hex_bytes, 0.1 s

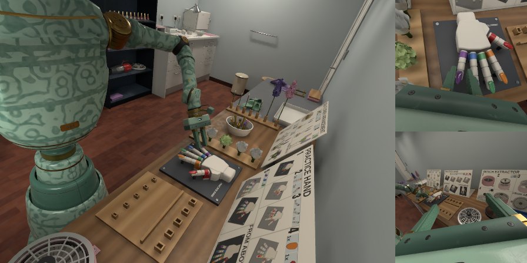R -404 211 183, 97 20 13, 14 -5 -99, 110. L 109 509 715, 36 81 -47, -80 2 -60, 24. Base. Camera 572, 9 53 84, 98 -18 0

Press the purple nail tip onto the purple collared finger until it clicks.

8008008008008008000008107DB7EC800800800C88800800800
